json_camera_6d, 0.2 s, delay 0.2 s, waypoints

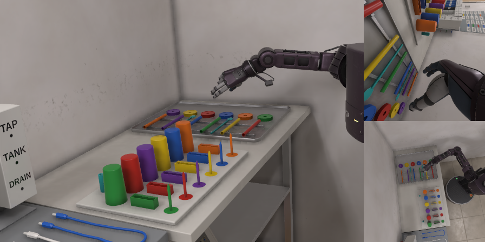R 150 -107 1741, -44 45 78, -78 25 -58, 73, tips 12 -4 105, 20 82 105, 5 82 106, -9 34 56, -18 32 50. Base. Camera 555, -9 -95 -29
{"arm": {"position": [0.150, -0.107, 1.741], "rotation": [0.455, 0.858, -0.239, -0.775, 0.250, -0.580], "gripper": 0.073, "thumb": [0.012, -0.004, 0.105], "index": [0.020, 0.082, 0.105], "middle": [0.005, 0.082, 0.106], "ring": [-0.009, 0.034, 0.056], "little": [-0.018, 0.032, 0.050]}, "base": [0.000, 0.000, 0.000]}

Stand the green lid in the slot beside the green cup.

{"arm": {"position": [0.147, -0.103, 1.749], "rotation": [0.458, 0.856, -0.240, -0.775, 0.253, -0.578], "gripper": 0.074, "thumb": [0.012, -0.004, 0.104], "index": [0.020, 0.082, 0.105], "middle": [0.005, 0.083, 0.106], "ring": [-0.009, 0.034, 0.055], "little": [-0.018, 0.032, 0.050]}, "base": [-0.004, 0.015, -0.033]}
